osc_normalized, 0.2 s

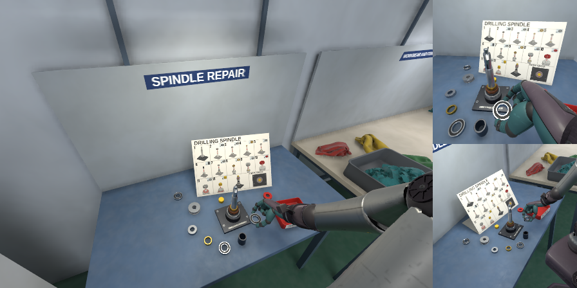R 435 32 110, -13 56 -82, 98 22 0, 26, tips 15 18 124, 15 74 125, 7 45 63, -10 42 56, -22 42 51. Base. Camera 29 160 764, 81 7 -58, 8 -100 0

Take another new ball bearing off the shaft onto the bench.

[-0.056, -0.080, -0.243, -0.003, 0.001, -0.037, 0.77, 0.000, 0.000, 0.000, 0.000, 0.000, 0.000, 0.000, 0.000, 0.000, 0.000, 0.000, 0.000, 0.000, 0.000, 0.000, 0.000, 0.000, 0.000]
